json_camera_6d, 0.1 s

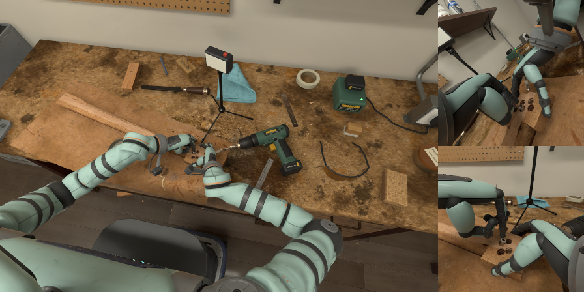R -78 33 799, -61 6 79, 42 -82 39, 68, tips 12 -2 105, 17 78 106, 3 78 105. L -91 12 777, 36 34 87, -78 62 8, 0, tips 18 -38 68, 15 -41 105, 5 -37 63. Base. Camera 750, -4 -45 -89
{"right": {"position": [-0.078, 0.033, 0.799], "rotation": [-0.669, -0.574, -0.473, 0.422, -0.817, 0.394], "gripper": 0.068, "thumb": [0.012, -0.002, 0.105], "index": [0.017, 0.078, 0.106], "middle": [0.003, 0.078, 0.105]}, "left": {"position": [-0.091, 0.012, 0.777], "rotation": [0.507, 0.707, -0.493, -0.781, 0.619, 0.085], "gripper": 0.000, "thumb": [0.018, -0.038, 0.068], "index": [0.015, -0.041, 0.105], "middle": [0.005, -0.037, 0.063]}, "base": [0.000, 0.000, 0.000]}

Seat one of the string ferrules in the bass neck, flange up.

{"right": {"position": [-0.078, 0.033, 0.798], "rotation": [-0.670, -0.571, -0.474, 0.418, -0.818, 0.396], "gripper": 0.053, "thumb": [0.013, 0.023, 0.105], "index": [0.017, 0.059, 0.106], "middle": [0.004, 0.069, 0.105]}, "left": {"position": [-0.089, 0.013, 0.784], "rotation": [0.507, 0.708, -0.492, -0.781, 0.619, 0.084], "gripper": 0.000, "thumb": [0.018, -0.038, 0.068], "index": [0.015, -0.038, 0.104], "middle": [0.005, -0.037, 0.063]}, "base": [0.000, 0.000, 0.000]}
